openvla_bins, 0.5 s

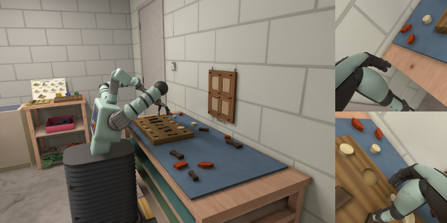R -34 26 1703, 3 96 27, 88 -15 46, 60, tips 12 3 105, 18 74 105, 4 76 106. L -188 -110 2008, 3 97 26, -99 7 -14, 81, tips 13 10 103, 18 -89 104, 3 -90 105. Base. Camera 568, -3 -96 -27

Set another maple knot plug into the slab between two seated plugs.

219 130 110 129 136 131 182 128 129 128 128 128 128 128 128 128 128 128 128 128 128 128 255 128 128 128 128 128 128 128 128 128 128 128 128
